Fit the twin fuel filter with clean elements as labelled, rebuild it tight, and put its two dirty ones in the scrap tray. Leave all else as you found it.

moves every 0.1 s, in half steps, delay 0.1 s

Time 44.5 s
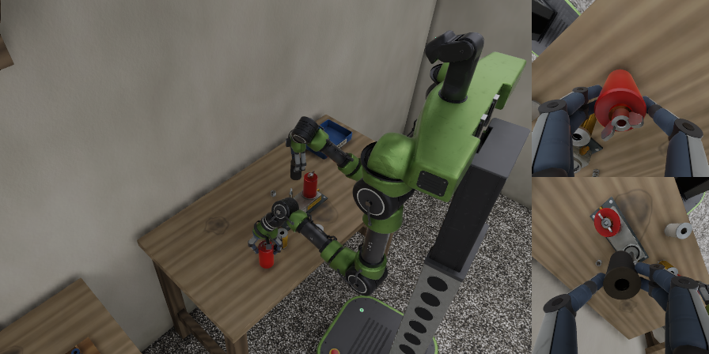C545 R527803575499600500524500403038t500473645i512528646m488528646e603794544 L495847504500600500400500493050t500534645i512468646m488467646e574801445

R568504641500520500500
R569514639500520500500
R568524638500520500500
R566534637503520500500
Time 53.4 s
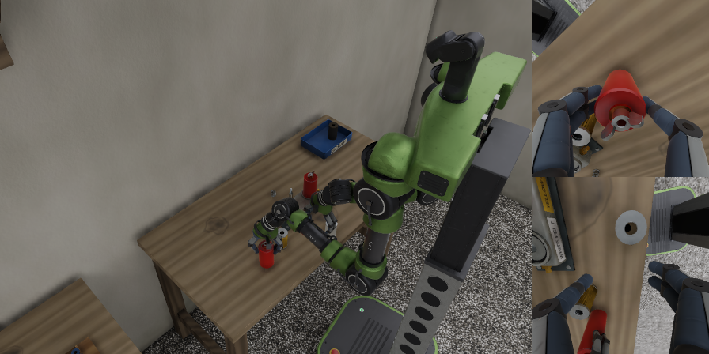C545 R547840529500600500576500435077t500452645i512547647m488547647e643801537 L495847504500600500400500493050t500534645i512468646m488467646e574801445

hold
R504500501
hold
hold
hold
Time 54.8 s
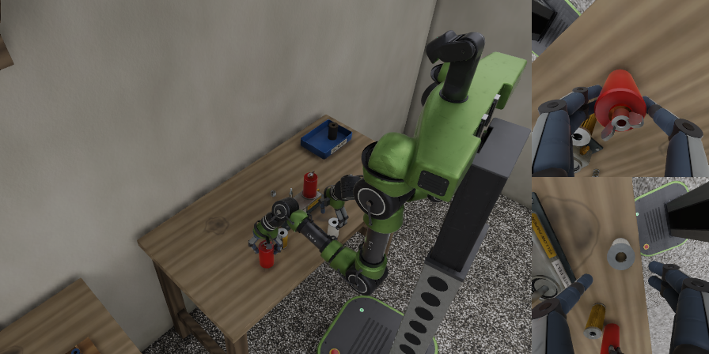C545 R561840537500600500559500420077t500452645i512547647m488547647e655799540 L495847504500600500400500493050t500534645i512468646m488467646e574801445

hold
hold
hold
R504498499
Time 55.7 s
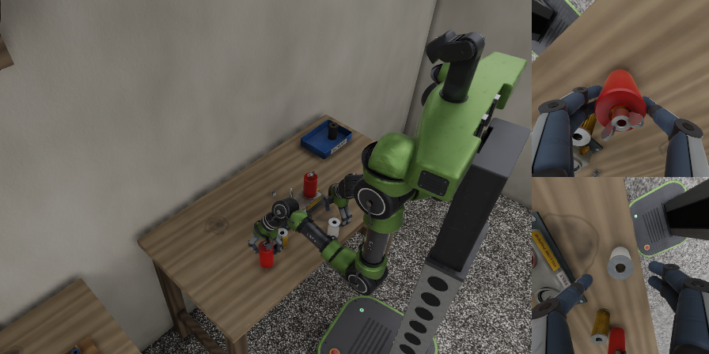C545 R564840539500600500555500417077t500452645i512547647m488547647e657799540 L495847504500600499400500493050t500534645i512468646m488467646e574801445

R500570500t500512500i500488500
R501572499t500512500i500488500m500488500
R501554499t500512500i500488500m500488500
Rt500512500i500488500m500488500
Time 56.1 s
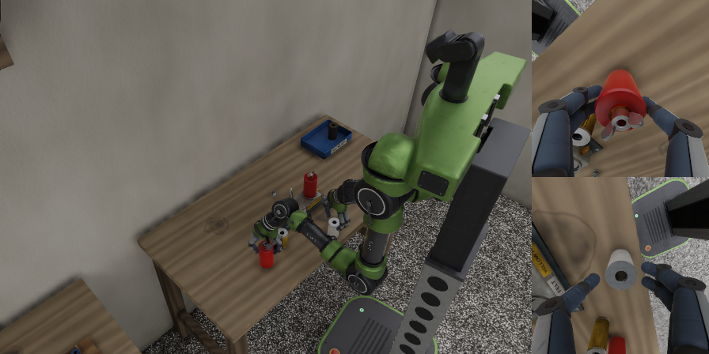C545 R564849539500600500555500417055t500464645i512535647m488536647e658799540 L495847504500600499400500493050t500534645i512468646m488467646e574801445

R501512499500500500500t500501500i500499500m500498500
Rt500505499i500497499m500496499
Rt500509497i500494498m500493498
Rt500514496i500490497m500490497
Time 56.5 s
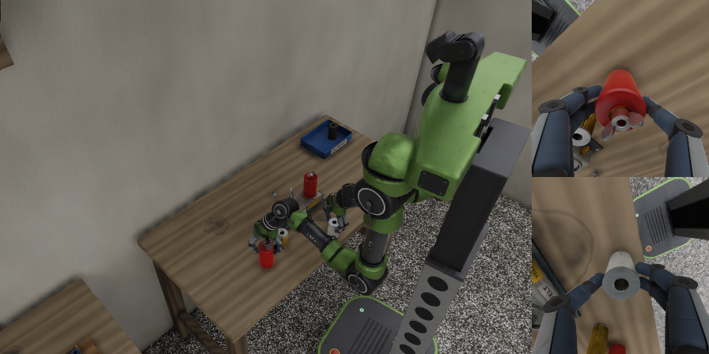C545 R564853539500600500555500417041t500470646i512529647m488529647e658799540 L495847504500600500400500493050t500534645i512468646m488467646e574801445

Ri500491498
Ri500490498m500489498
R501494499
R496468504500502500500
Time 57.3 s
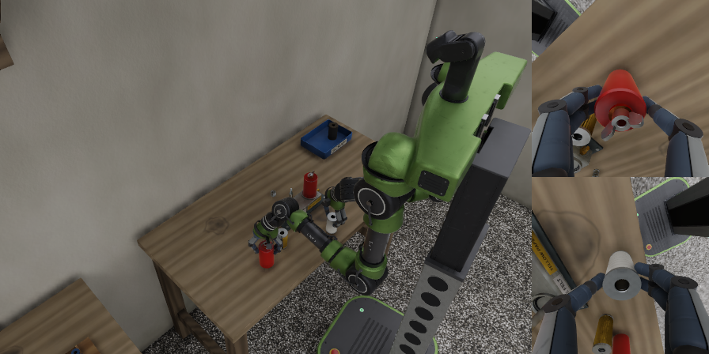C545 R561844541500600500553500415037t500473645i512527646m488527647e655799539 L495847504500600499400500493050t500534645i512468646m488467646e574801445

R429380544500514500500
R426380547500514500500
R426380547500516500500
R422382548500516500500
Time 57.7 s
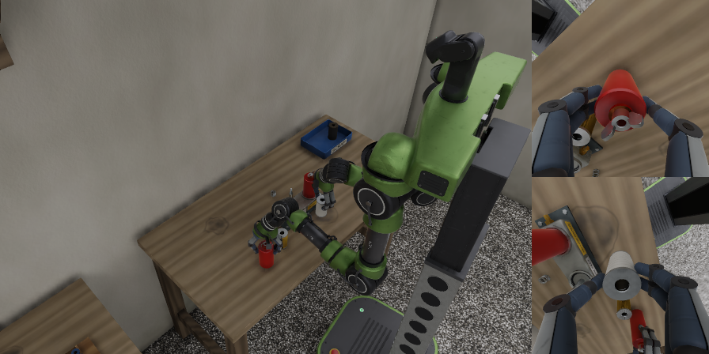C545 R549825548500600499547499412037t500473645i512527646m488527647e640801536 L495847504500600500400500493050t500534645i512468646m488467646e574801445

R417390553503518500500
R406410558503518500500
R399434565501520501500
R400458564500520500500
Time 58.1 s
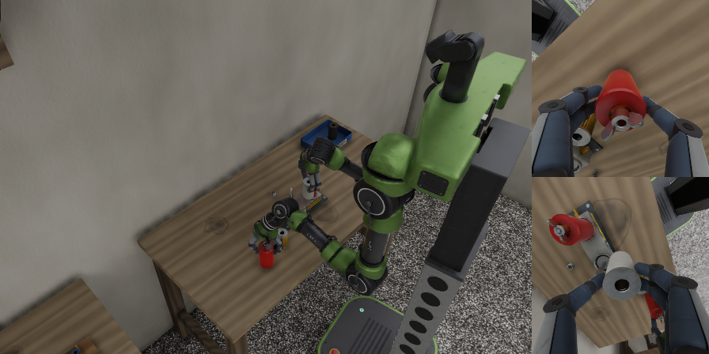C545 R535809556501600500538500408037t500473645i512527646m488527647e618799537 L495847504500600499400500493050t500534645i512468646m488467646e574801445

R413478557500518500500
R440490539
R470496521501508501500
hold
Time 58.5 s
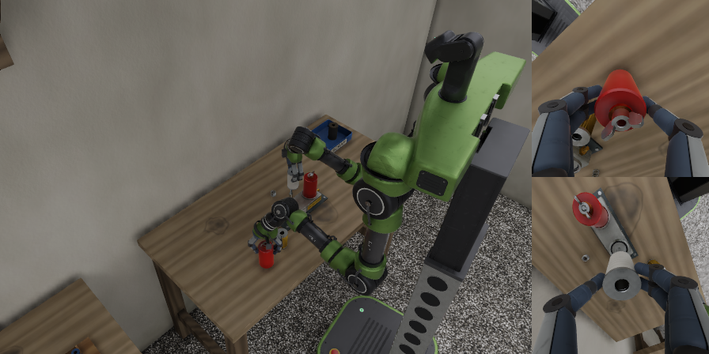C545 R522806564501600500530499404037t500473645i512527646m488527647e602794540 L495847504500600499400500493050t500534645i512468646m488467646e574801445

hold
hold
hold
hold
R504518499
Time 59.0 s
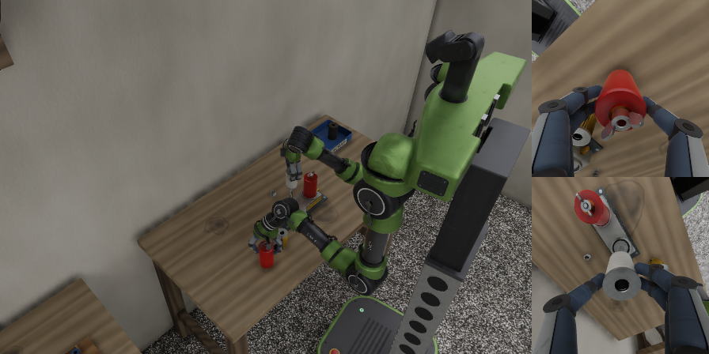C545 R521806565500600500528500404037t500473645i512527646m488527647e600793540 L495847504500600500400500493050t500534645i512468646m488467646e574801445

R506538497
R507556499
R504562499
R503570500
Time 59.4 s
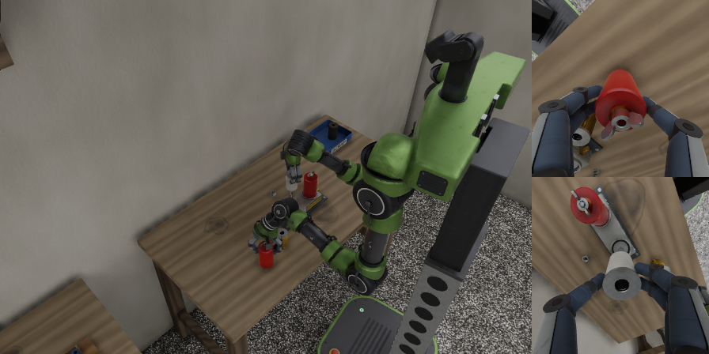C545 R522810565501600500528500404037t500473645i512527646m488527647e603794540 L495847504500600500400500493050t500534645i512468646m488467646e574801445

R503578500
R503588500
R503598500
R503598500
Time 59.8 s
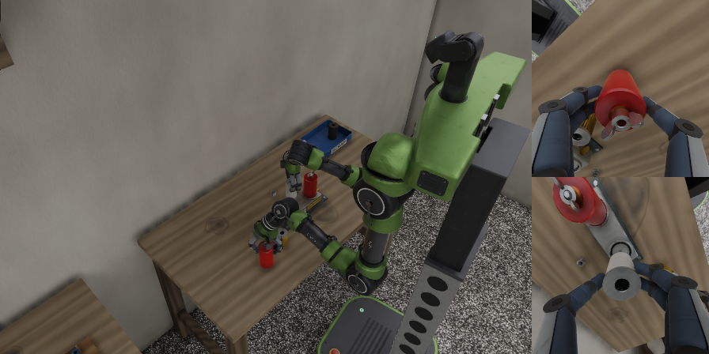C545 R522822565501600500528500404037t500473645i512527646m488527647e607796539 L495847504500600500400500493050t500534645i512468646m488467646e574801445

R503594500
R504574499
R504554499
R504530499
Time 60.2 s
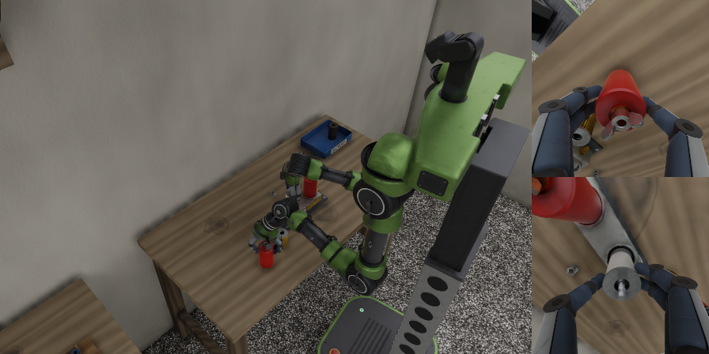C545 R522837565501600500528500404037t500473645i512527646m488527647e611797539 L495847504500600500400500493050t500534645i512468646m488467646e574801445

hold
hold
hold
R503500500
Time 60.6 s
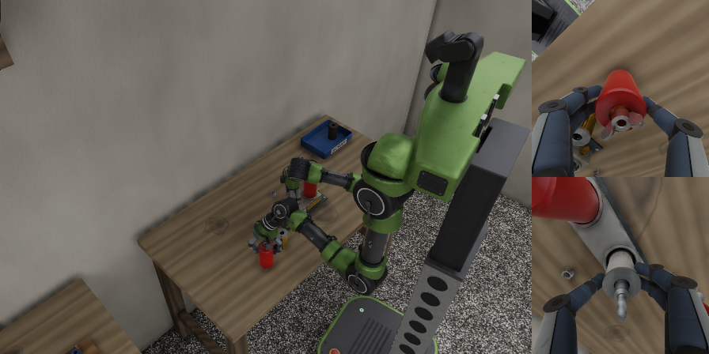C545 R522841565500600500528500404037t500473645i512527646m488527647e612797539 L495847504500600500400500493050t500534645i512468646m488467646e574801445

hold
Rt500509498i500493498m500492498
R503496500t500503499i500497499m500497499
R503494500t500499500i500501500m500501500
Rt500498500i500502500m500502500
R503490500t500497500i500503500m500503500
R503468500t500496500i500504500m500504500
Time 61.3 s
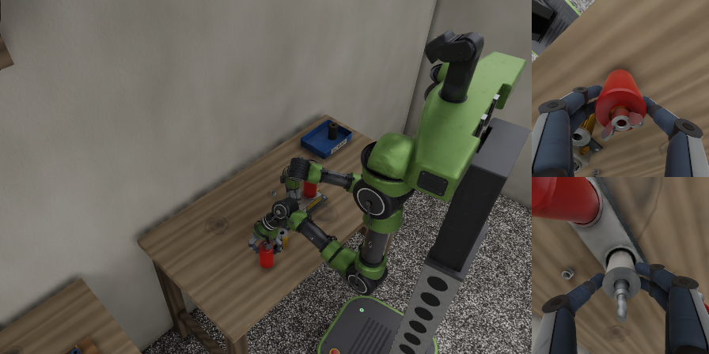C545 R522841565501600500528500404040t500471645i512528646m488529647e612797539 L495847504500600500400500493050t500534645i512468646m488467646e574801445

R503440500t500493500i500506500m500507500
R501412499i500506500
R500398503m500504500
R488402522500498500500t500498501
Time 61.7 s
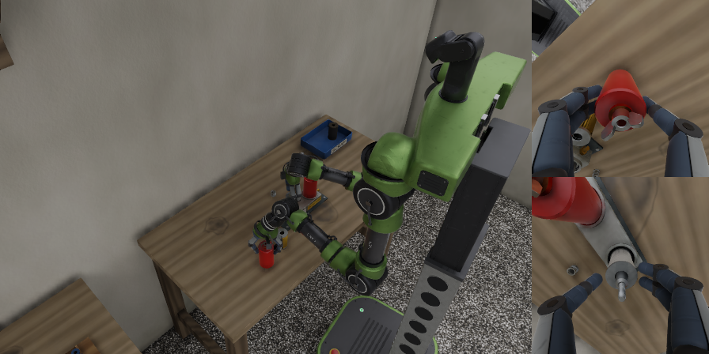C545 R522834565500600500528500404052t500465645i512534646m488535647e610797539 L495847504500600500400500493050t500534645i512468646m488467646e574801445

R474416548500496500500
R457450579500494500500
R445484598500492500500
R442528601500492500500
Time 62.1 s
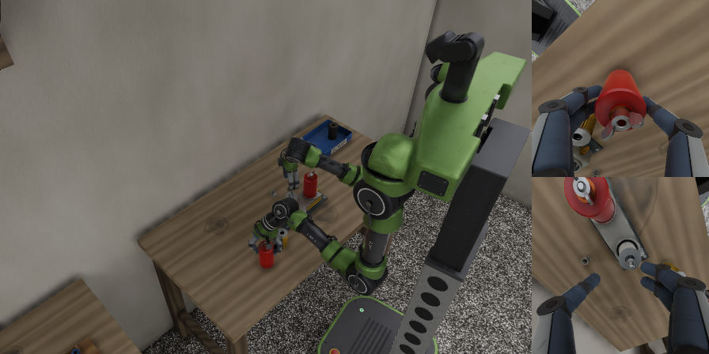C545 R518820570500600500530500405056t500463646i512536646m488536647e604794541 L495847504500600500400500493050t500534645i512468646m488467646e574801445

R448566593
R458598574501494501500
R468618559
R474628548500496503500
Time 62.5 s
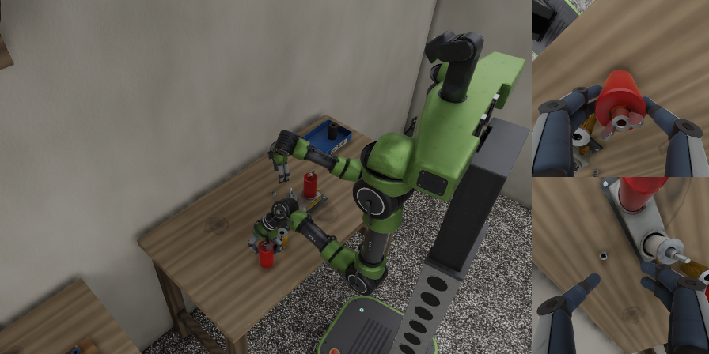C545 R510828586501600500533499406056t500463646i512536646m488536647e596791547 L495847504500600500400500493050t500534645i512468646m488467646e574801445

R477630542
R480620537500496503500
R484602529
R491568520
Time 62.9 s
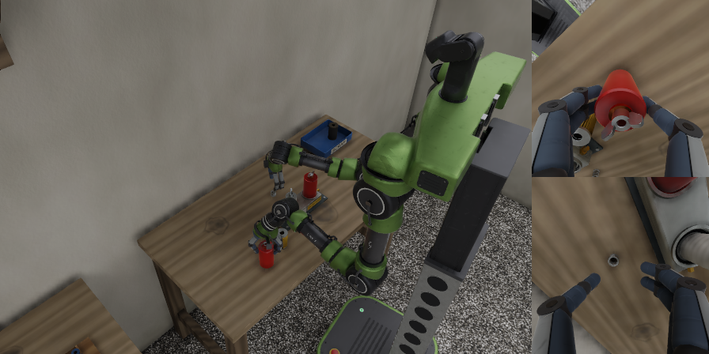C545 R505847593501600499535499406056t500463646i512536646m488536647e593789550 L495847504500600500400500493050t500534645i512468646m488467646e574801445

hold
hold
hold
hold
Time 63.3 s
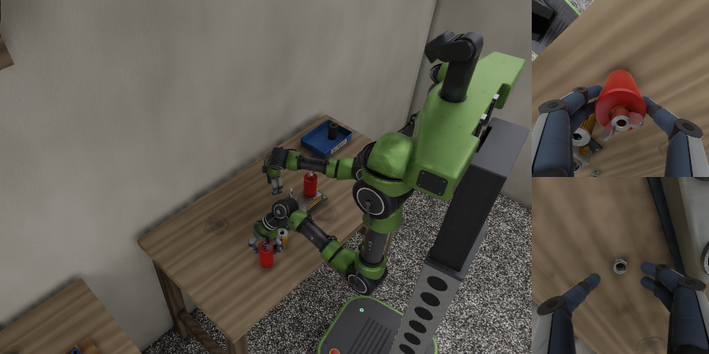C545 R504856596500600500536500407056t500463646i512536646m488536647e591787552 L495847504500600500400500493050t500534645i512468646m488467646e575801445

hold
hold
R503518500t500509500i500492501m500491500
R503536500t500512500i500488501m500488500
R504550501t500512500i500488500m500488500
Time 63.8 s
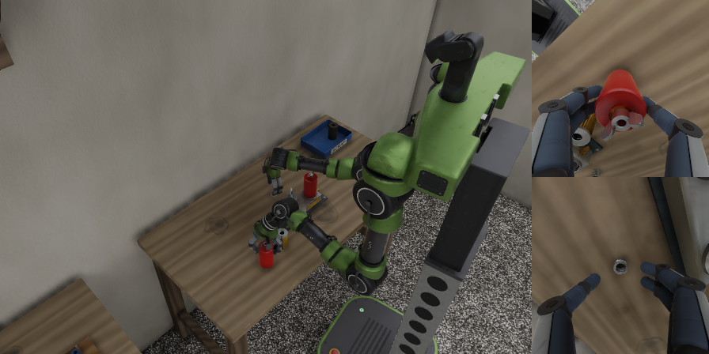C545 R504857596500600500536500407053t500464646i512535646m488535647e591787552 L495847504500600500400500493050t500534645i512468646m488467646e574801445

R504548501t500513500i500487500m500487500
R504536501
R503520500t500505498i500496499m500497499
Rt500504500i500497500m500497500
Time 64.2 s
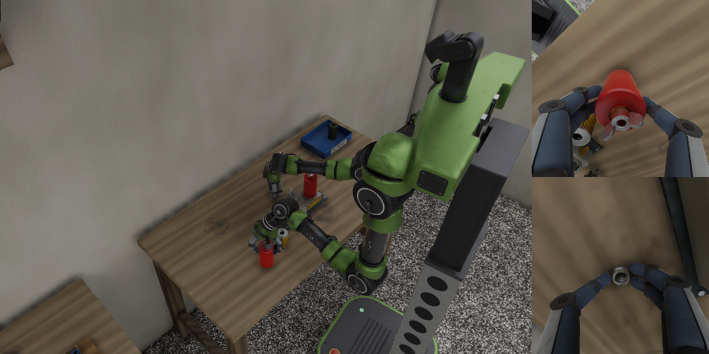C545 R504864596500600500536500407023t500480646i512520647m488520647e590786552 L495847504500600500400500493050t500534645i512468646m488467646e574801445

Rt500503499i500498499m500498499
Rt500506499i500496499m500495499
Rt500501500i500499500m500499500
Rt500503499i500498499m500497499
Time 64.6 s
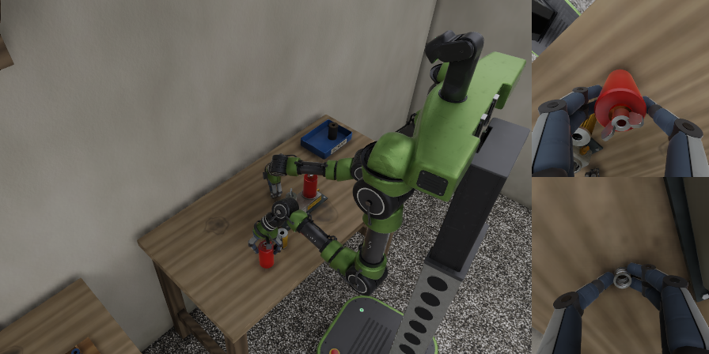C545 R504865596500600500536500407017t500483645i512517646m488518646e589786552 L495847504500600500400500493050t500534645i512468646m488467646e574801445

Rt500505498i500495499m500495499
R503492500t500506497m500494498
R503468497t500506498
R506438492m500494498
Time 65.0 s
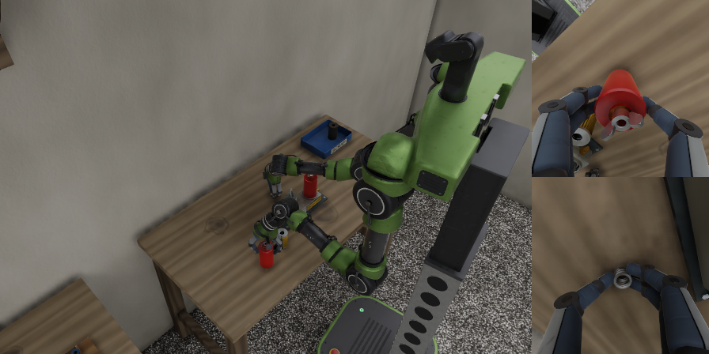C545 R504865596500600500536500407015t500484645i512516646m488517646e590786552 L495847504500600500400500493050t500534645i512468646m488467646e574801445

R513408482500502500500i500495498
R517384472t500506498
R523372464t500507498i500494498
R523366461500502500500t500508497m500493498
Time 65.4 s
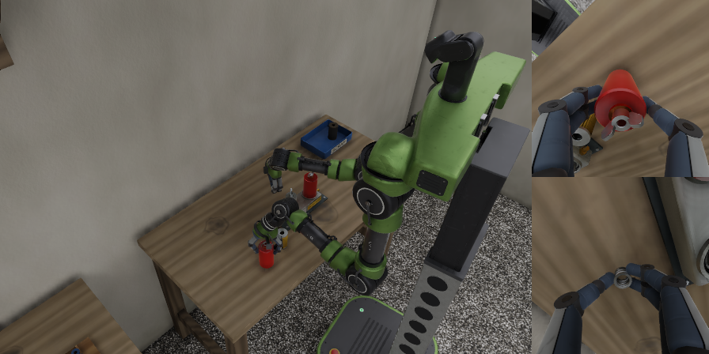C545 R505854594500600500536500407015t500485645i512516646m488517646e594789550 L495847504500600500400500493050t500534645i512468646m488467646e574801445

R526366461
R526366458499504499500i500494498
R532374449499504499500
R538388438499506499500
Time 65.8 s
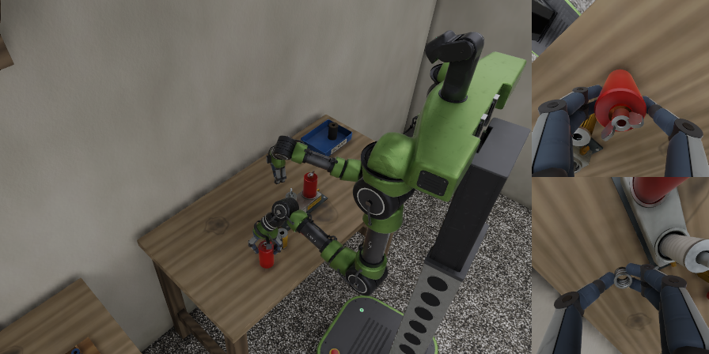C545 R508833588499600500535501406014t500485645i512516646m488517646e597791547 L495847504500600500400500493050t500534645i512468646m488467646e574801445

R549422419499506499500
R558456402500508497500
R561482399
R553492412501506499500
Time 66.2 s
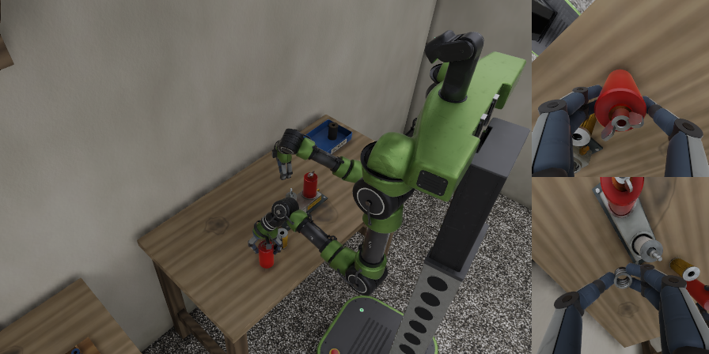C545 R515819577499600500532500405014t500485644i512516646m488517646e600793543 L495847504500600499400500493050t500534645i512468646m488467646e574801445

R536496440500504500500
hold
hold
hold
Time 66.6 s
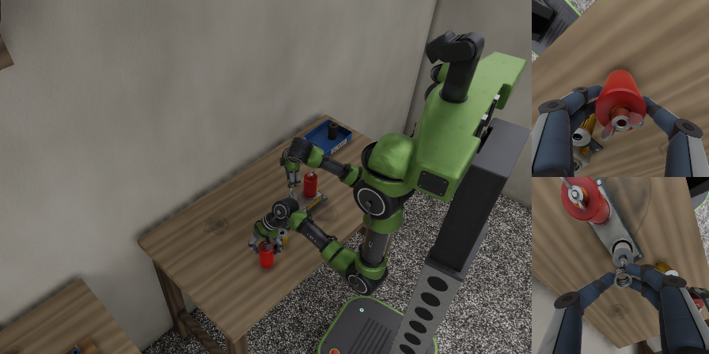C545 R521818565500600501529501404014t500485644i512516646m488517646e606795539 L495847504500600500400500493050t500534645i512468646m488467646e574801445

hold
hold
Li500518495m500518496
hold
hold
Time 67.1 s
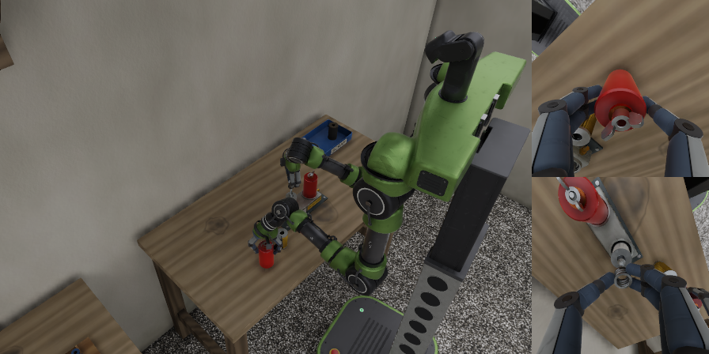C545 R521818565500600500529500404014t500485644i512516646m488517646e606795539 L495847504500600500400500493050t500534645i512468646m488467646e574801445

R504516501
R506534503
R506550503
R504554501
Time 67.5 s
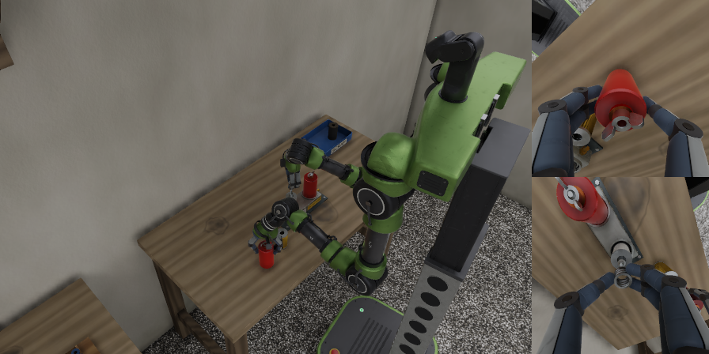C545 R522820565500600500529500404014t500485644i512516646m488517646e607796539 L495847504500600500400500493050t500535645i512468646m488468646e574801445

R504554501
R503552500
R503546500
R501538499
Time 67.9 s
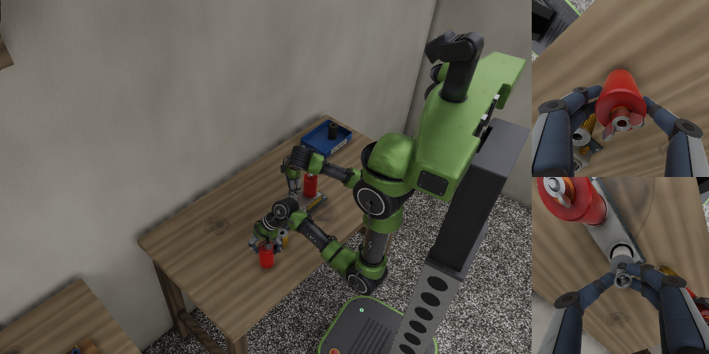C545 R522828565500600500529500404014t500485644i512516646m488517646e609797539 L495847504500600500400500493050t500535645i512468646m488468646e574801445

hold
R503514500
hold
hold
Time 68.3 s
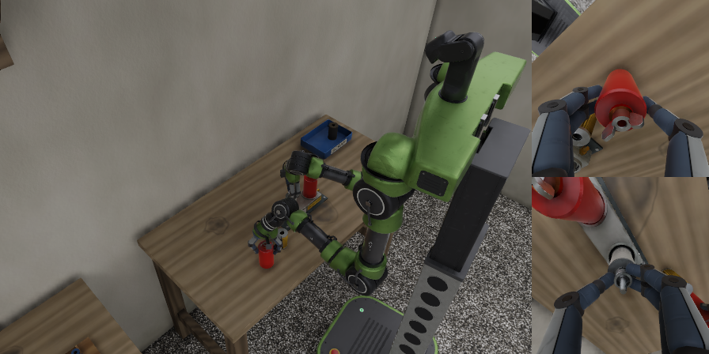C545 R522833565500600500529500404014t500485644i512516646m488517646e610797539 L495847504500600500400500493050t500535645i512468646m488468646e574801445

hold
R506498500t500505498i500495498m500494498
R506496500t500502499i500498499m500498499
Rt500499500i500501500m500501500
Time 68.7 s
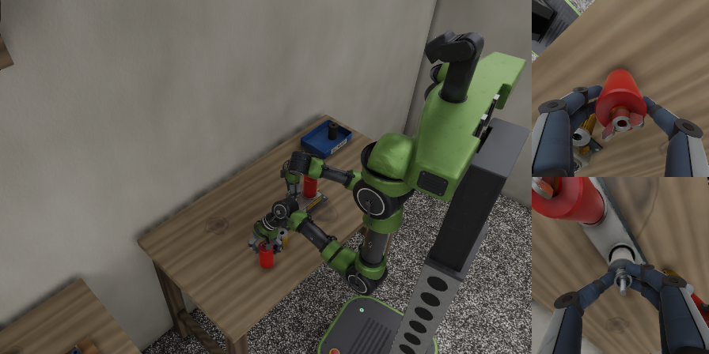C545 R522834565500600500529500404014t500485644i512516646m488517646e611797539 L495847504500600500400500493050t500535645i512468646m488468646e574801445

R503490500t500498500i500502500m500502500
R503464500t500497500i500504500m500503500
R504434501t500496500i500505500m500504500 L503492500
R517410512500504500500t500487501i500512501m500512500 L504468501
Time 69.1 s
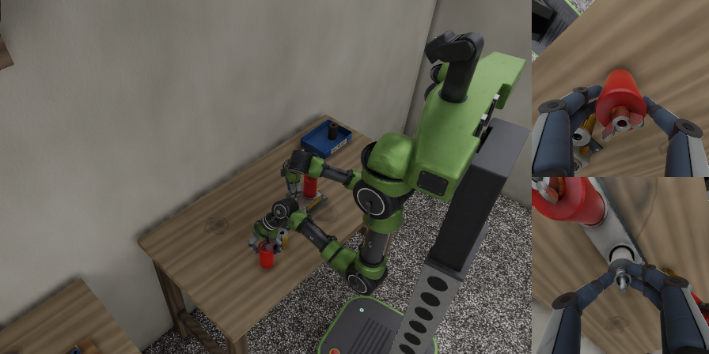C545 R522831565500600500529500404020t500482645i512519646m488520647e610797539 L495847504500600500400500493050t500535645i512468646m488468646e574801445

R534402526500508500500t500485501i500513501m500513500 L506438509501502501500
R563420547500514500500m500510500 L512408527501506501500
R592444569500518500500i500506500 L522388548500510500500
R612470583499522499500t500497500 L532380570500514500500
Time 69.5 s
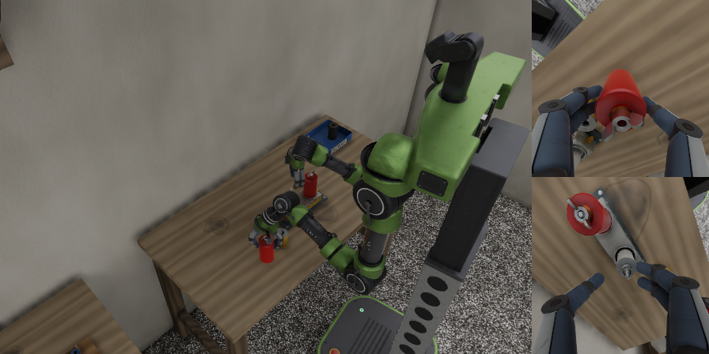C545 R527817570500600500525500403046t500468646i512531647m488532647e609797540 L496838506500600500400500495050t500535645i512468646m488468646e574801446

R622482591499526499500 L541382585500518500500
R623490592500526500500 L547394600500520500500
R623492592501526499500 L550406608501522499500
R623494592501526499500 L552414614500524497500
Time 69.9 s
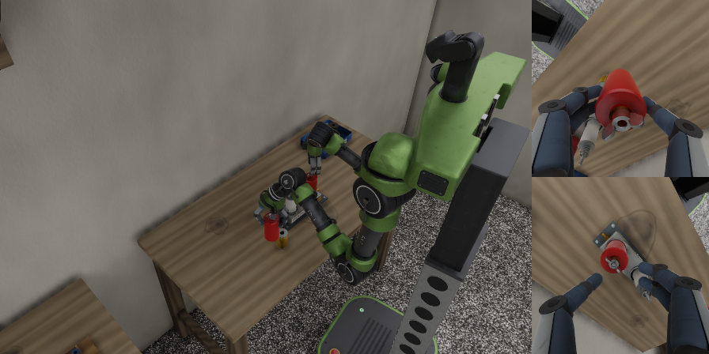C545 R546814584500600499512500401049t500466646i512533647m488533647e619799542 L502820519499600500400499504050t500535645i512468646m488468646e568801454

R623494592501526499500 L552418617500524497500
R625492591501526499500 L554422621500526500500
R625492591501526499500 L555428622500526500500
R625492591501528499500 L556442627500526500500
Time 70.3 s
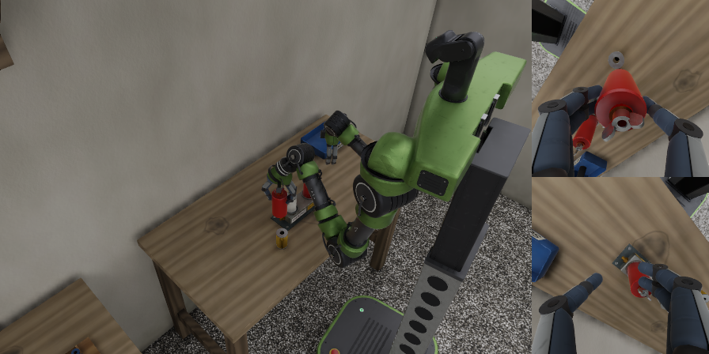C545 R565813598500600500497500400049t500466646i512533647m488533647e628800542 L510808538500600500402500517050t500535645i512468646m488468646e562798468

R623492592501528499500 L558456628501526499500
R623492592501526499500 L554474618501524499500
R620492589501526499500 L545484601503522500500
R609492581501524499500 L532492567
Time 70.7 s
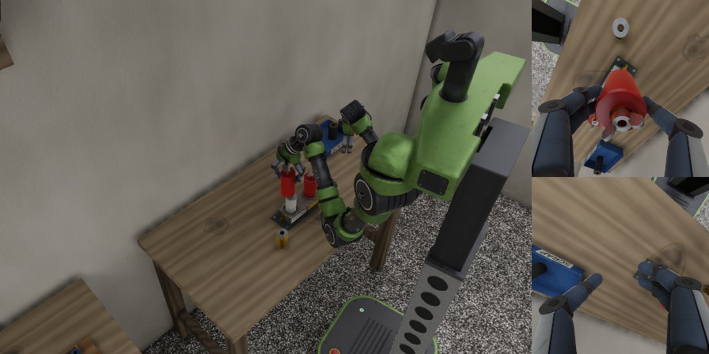C545 R584812613500600499483499401049t500466646i512533647m488533647e632801542 L518802558500600499405500531050t500535645i512468646m488468646e560793483

R594494568501520499500
R565494543
hold
hold
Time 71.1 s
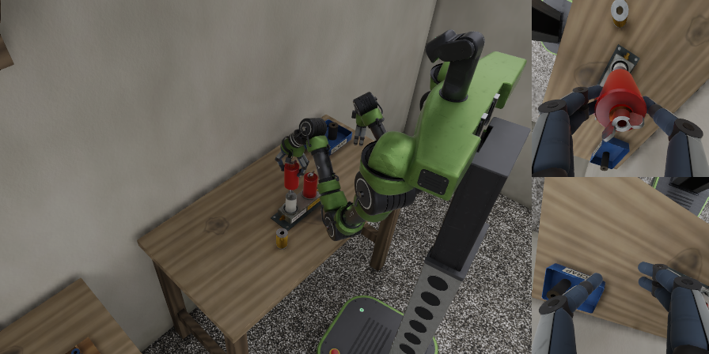C545 R598812624500600499473499404049t500466646i512533647m488533647e632801544 L521801564500600500406500535050t500535645i512468646m488468646e560791488

hold
hold
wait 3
R499498496 L500498494
hold
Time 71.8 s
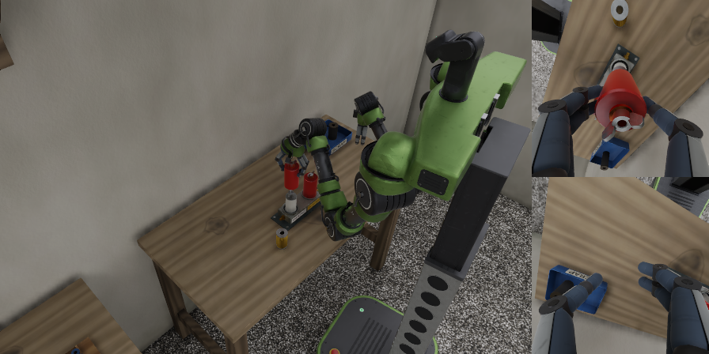C545 R599812624500600500473500404049t500466646i512533647m488533647e633801544 L521801564500600500406500535050t500535645i512468646m488468646e560791488

hold
R499498496
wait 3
L501520496
L503544494
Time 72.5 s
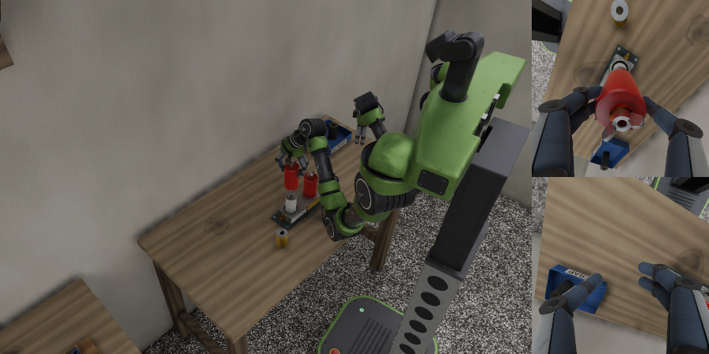C545 R599812624500600500473500404049t500466646i512533647m488533647e633801544 L521802564500600500406500535050t500535645i512468646m488468646e560791487

L504568493
L503578494
L501582496
L501584496
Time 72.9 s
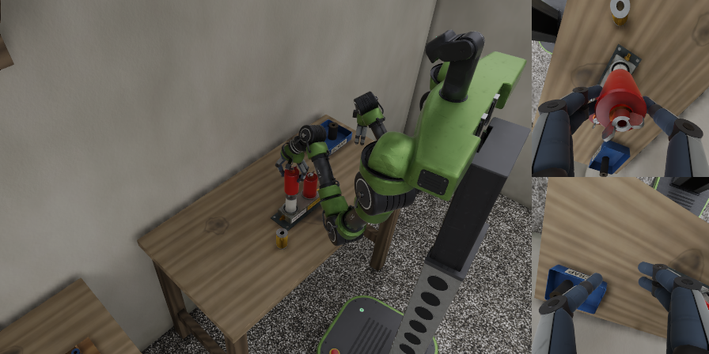C545 R599812624500600500473500404049t500466646i512533647m488533647e633801544 L521809564500600500406500535050t500535645i512468646m488468646e561793483

L501590496
L501590496500502500500
L501578496
L500560497
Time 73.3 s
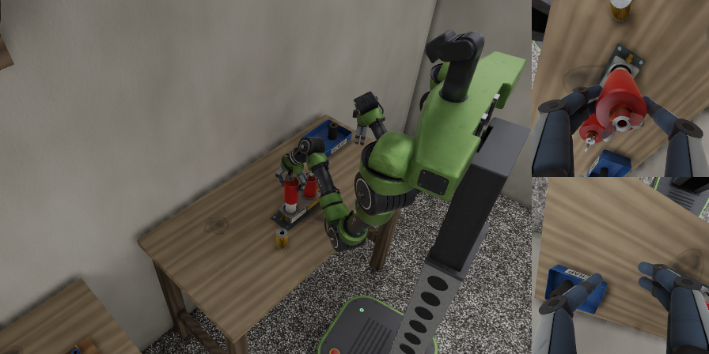C545 R599812624500600500473500404049t500466646i512533647m488533647e633801544 L521824564500600500406500535050t500535645i512468646m488468646e563795479

L500546497
L500536497
L500532497
L499528496
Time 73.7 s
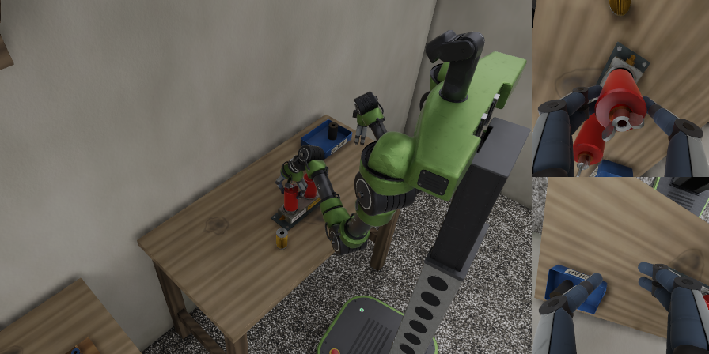C545 R598812624500600500473500404049t500466646i512533647m488533647e633801544 L521833564500600500407500536050t500535645i512468646m488468646e563796477

hold
L497508497
L500502497
hold
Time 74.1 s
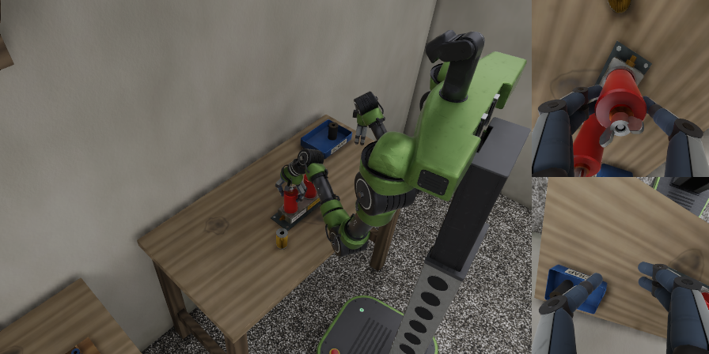C545 R598812624500600500473500404049t500466646i512533647m488533647e633801544 L521837564500600500407500536050t500535645i512468646m488468646e564796476

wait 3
L500498497t500489498i500509498m500509498
L500496497t500501500i500501500m500501500
Lt500502500i500499500m500499500
L500492497t500502500i500497500m500497500
L500470497t500503500i500496500m500496500
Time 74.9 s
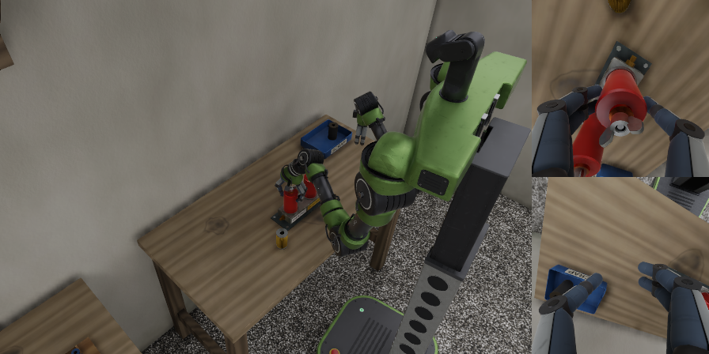C545 R599812624500600500473500404049t500466646i512533647m488533647e633801544 L521837563500600500407500536054t500537645i512467646m488466646e564796476

L504446499t500507500i500491500m500491500
L521434505t500516500i500484500m500484500
L544438508t500520500i500479500m500479500
L558456499t500515500
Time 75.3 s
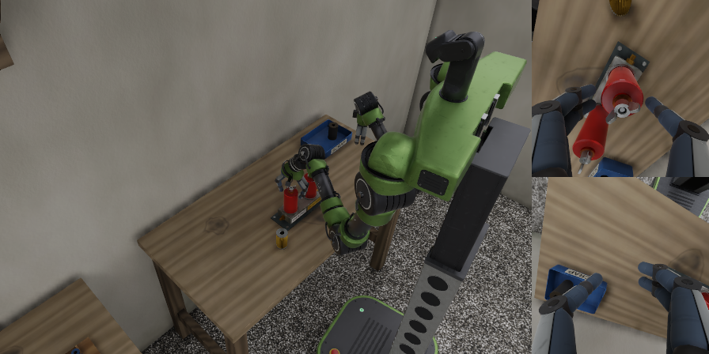C545 R598812624500600500473500404049t500466646i512533647m488533647e633801544 L522830564500600500407500536075t500548646i512455646m488455647e563796477

L564476488i500490500
L557490489
L550496496
L544498499
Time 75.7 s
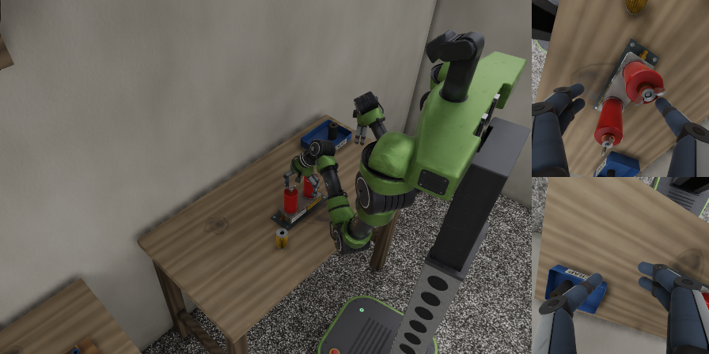C545 R599812624500600500473500404049t500466646i512533647m488533647e633801544 L532826563500600500407500536099t500559646i512442646m488442646e566796477

L541500493
L538500482
L531500472
L522498462
